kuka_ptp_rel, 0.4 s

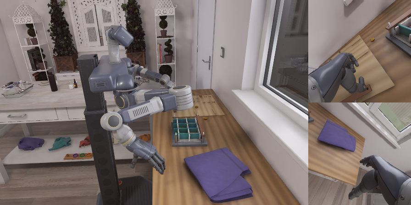R joints 45 101 89 111 -75 -115 -135, 140 -526 202, 0 0 -100, 96 -27 0, 96, tips 15 -12 123, 21 106 124, 4 106 125, -13 107 122, -28 104 102. L joints 76 83 -106 111 54 -46 40, 470 281 78, 1 -1 -100, -99 14 -1, 22, tips 17 -21 106, 17 -73 108, 6 -43 74, -10 -40 66, -22 -39 59. Torso joints 533. Base. Camera 113 -1178 755, 10 91 -40, 99 -13 -5

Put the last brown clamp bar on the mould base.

R: PTP_REL {A1 -0.11, A2 0.21, A3 -0.30, A4 -0.03, A5 -0.23, A6 -0.13, A7 0.18}
L: PTP_REL {A1 11.01, A2 4.12, A3 -4.26, A4 -8.60, A5 18.99, A6 11.11, A7 -24.83}
L: GRIP(22.4)
SET_torso({t1 -1.9})
